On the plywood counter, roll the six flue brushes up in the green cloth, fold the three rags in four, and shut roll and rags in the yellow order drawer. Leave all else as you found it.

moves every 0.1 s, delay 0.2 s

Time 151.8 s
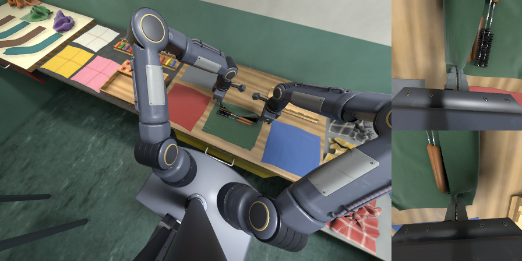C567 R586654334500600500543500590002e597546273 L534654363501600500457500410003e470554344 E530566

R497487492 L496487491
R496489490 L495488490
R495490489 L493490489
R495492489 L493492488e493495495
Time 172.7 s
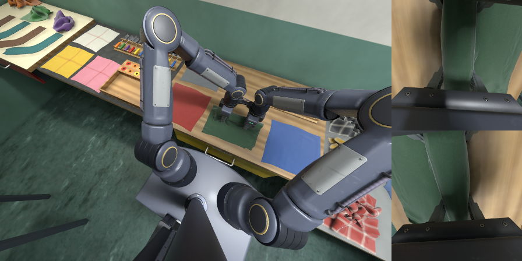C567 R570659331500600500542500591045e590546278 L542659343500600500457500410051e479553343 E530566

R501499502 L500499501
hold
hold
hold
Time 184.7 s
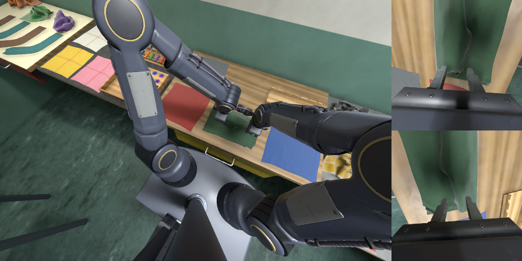C567 R568643321509597523542475587039e560527255 L536643336509597523458525413044e470536324 E530566

R501500498490500504500 L498500500491500504500
R500500498491500503500 L498500499492500503500
R500499498493500503500 L499500499493500503500
R500499498494500503500 L499499500493500503500
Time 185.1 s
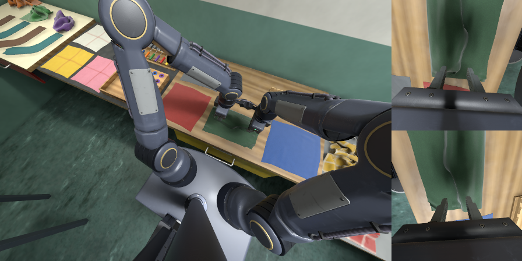C567 R568643320504600509543490590039e563529260 L535643336504600509457510410044e469539328 E530566

R500499498495500502500 L499499499494500502500
R500500499495500502500 L499500500496500501500
L499500499498500501500
hold
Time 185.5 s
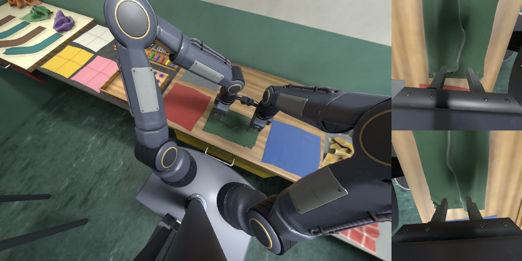C567 R568643320500600501543499590039e565530263 L535643336501600500457500410044e469541331 E530566

L500499499
hold
R500499499500500500540 L500500500500500500540
R500500501500500500540 L501500501500500500540
R501501504500500500540 L502501502500500500540
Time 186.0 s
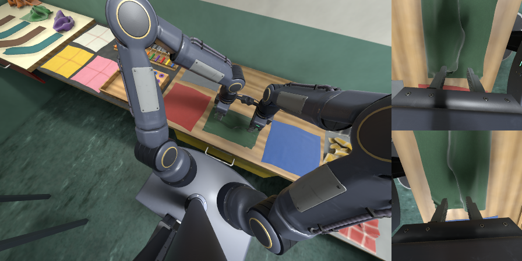C567 R568643320500600500543500590039e565530263 L535643336500600499457500410044e469541331 E530566

R501501507500500500540 L504501504500500500540
R502502509500500500540 L506502505500500500540
R502502512500500500535 L507502507500500500531
R502503514 L508503509
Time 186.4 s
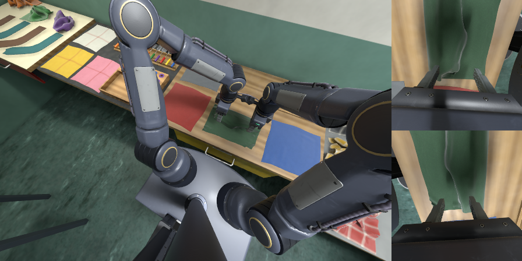C567 R569644323500600500543500590068e565532266 L536644338500600499457499410090e471542333 E530566

R502504515 L509504510
R502504516 L509505510
R502507514 L508508508
R502511510 L506511506
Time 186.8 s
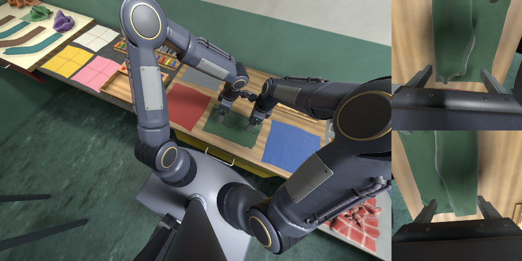C567 R570646330500600500543500590088e565534271 L540646342500600499457499410106e474545336 E530566

R501515506 L504515503
R499517502e495508513 L501516501
R499516500 L500516499
R499514499 L500515499
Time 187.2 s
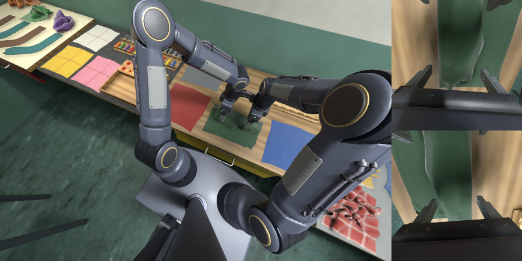C567 R570652333500600500543500590088e564538277 L542652344500600499457499410106e477548339 E530566

R500511499 L501512498
R499510499 L500509499
R499507499 L500506499
R500504499 L500504499
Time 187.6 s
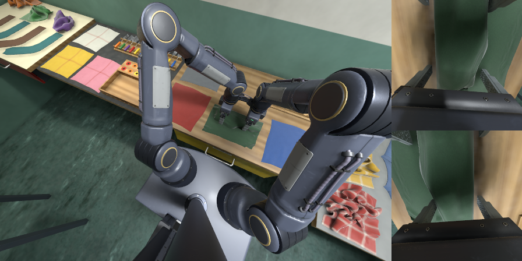C567 R570657333500600500543500590088e563540280 L542657344500600499457499410106e480551341 E530566

R500502499 L500502499e500504504
hold
hold
hold
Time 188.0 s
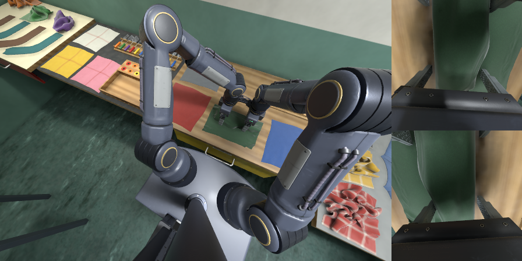C567 R570659333500600500543500590088e563541281 L542659344500600499457499410106e480552342 E530566

R500499499500500500495 L500499499500500500495
hold
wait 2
R500499499501500500495
L499500499501500500495
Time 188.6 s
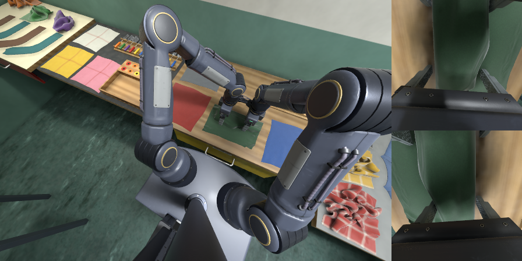C567 R570658333500600500543500590083e563541281 L542659344500600499457499410101e480552342 E530566

R500499499500500500495
L500499499500500500495
R500500499500500499495
L500499499500500500495
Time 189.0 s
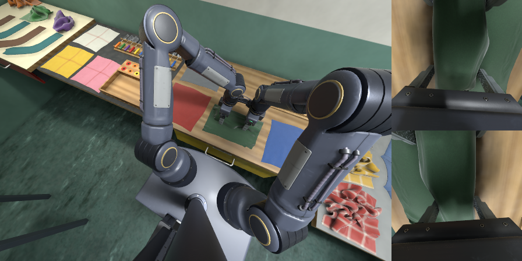C567 R570658333500600500543500590073e564541281 L542659344500600500457500410091e480552342 E530566

R500499499500500500497
L500500499500500500495
hold
R499500499 L500499499500500500495
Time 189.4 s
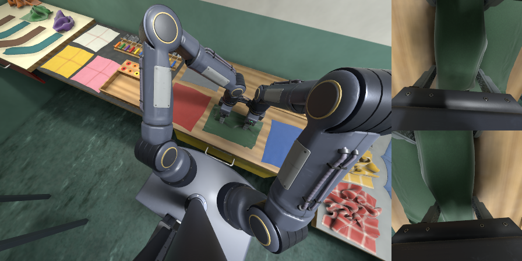C567 R570658333500600500543500590065e563541281 L542659344500600499457499410081e480552342 E530566

hold
hold
hold
hold
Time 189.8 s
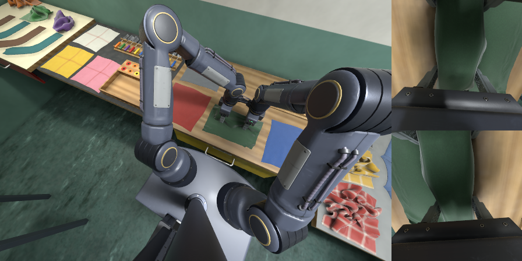C567 R570658333500600500543500590065e563541281 L542659344500600499457499410076e480552342 E530566

hold
hold
hold
hold
hold
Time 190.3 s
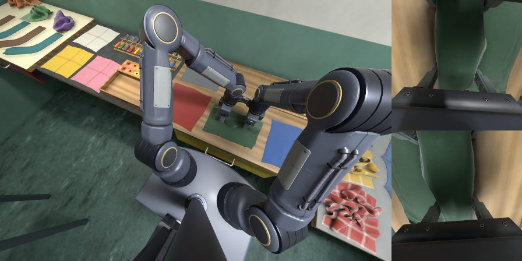C567 R570658333500600500543500590065e563541281 L542659344500600499457499410076e480552342 E530566

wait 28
R500499500 L500500500
L500500501
R501499501 L501500502
L501499502
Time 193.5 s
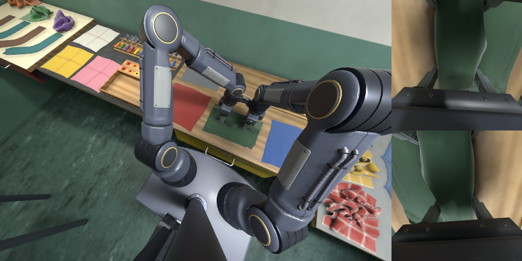C567 R570658333500600500543500590065e563541281 L542659345500600499457499410076e480552342 E530566

R501499501 L501499502
L501499501
R501500500 L501500501
R501500500 L501499501
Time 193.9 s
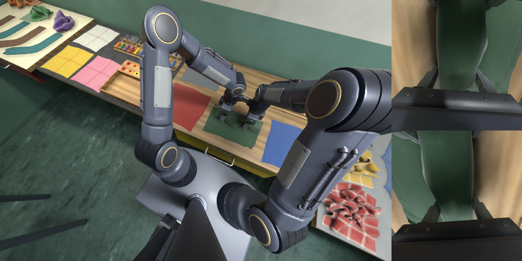C567 R570658334500600500543500590065e563541282 L542659346500600499457499410076e480552342 E530566

R501499501 L501499502
L501499502
R500499500
hold
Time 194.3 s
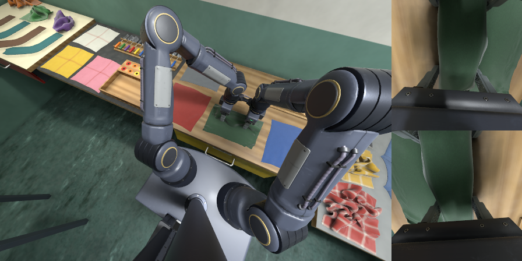C567 R570658334500600500543500590065e564541282 L543659347500600499457499410076e480553342 E530566

hold
hold
R500499499500500500495 L500499499500500500495
hold
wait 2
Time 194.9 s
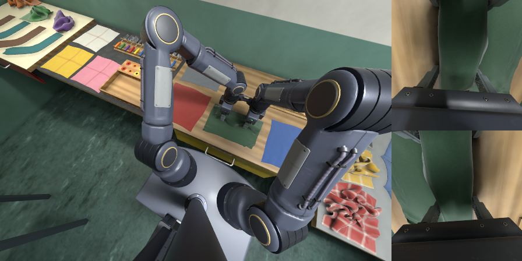C567 R570658334500600500543500590065e564541282 L543659347500600499457499410076e480553343 E530566

R500500500500500500495 L500500499500500500495
hold
L500500498500500500495
R500499499501500500500
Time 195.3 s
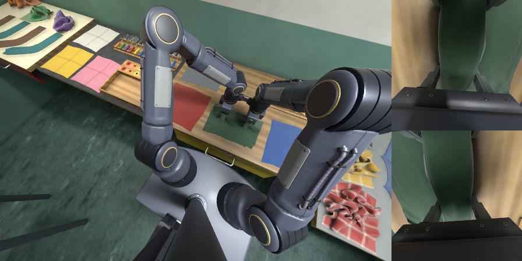C567 R571658334500600499543500590061e564541282 L543659347500600499457499410068e480553343 E530566

R500499500501500500495 L500500499
L501500500
R501500502 L501500501500501500495
R501501502500500500505 L501500502500501500505
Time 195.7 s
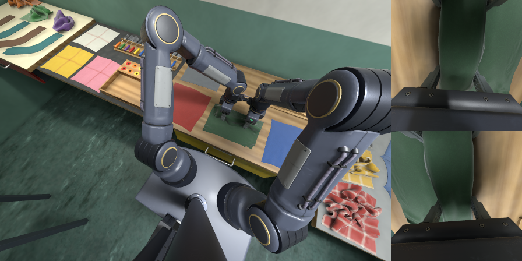C567 R571658334500600500543500590060e564541282 L543658347500600499457499410066e480553343 E530566

R501500501500500500505 L501500502500500500505
R501499501500500500505 L501499502
R501499501500500500505 L501499502500500500495
R501500501500500500505 L501499502
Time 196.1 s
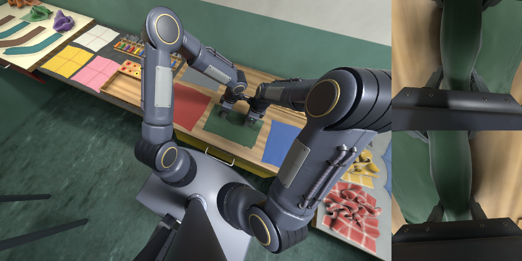C567 R571658335500600500543500590050e564542283 L544659348500600499457499410056e481553343 E530566

R501500501500500500507 L501500502500500500496
R501499501 L501500502
L501500501
L501499500
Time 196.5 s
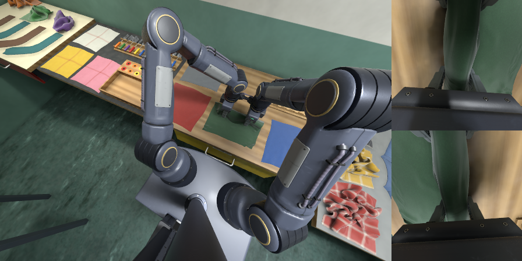C567 R571658336500600500543500590043e564542283 L544659349500600499457499410048e481554343 E530566

hold
L500499499
hold
hold
